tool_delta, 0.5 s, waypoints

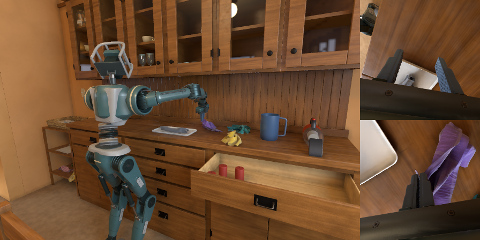R 172 311 1564, 3 94 34, 70 -26 66, 2. L -310 270 1672, 1 100 0, 25 0 97, 56. Base. Camera 599, -1 20 98, 100 3 0

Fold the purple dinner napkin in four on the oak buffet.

R477481415479524509501 L500500500 B500500500
